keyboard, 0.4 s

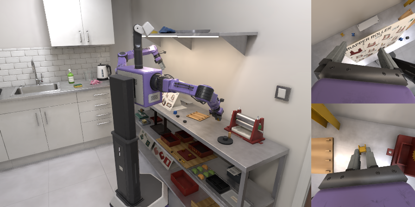R 487 643 1445, 37 82 43, 76 0 -65, 21. L 76 338 2057, 48 88 -7, -15 0 -99, 94. Base. Camera 691, -1 33 94, 100 2 0

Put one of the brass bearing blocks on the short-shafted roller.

R> r1 x21
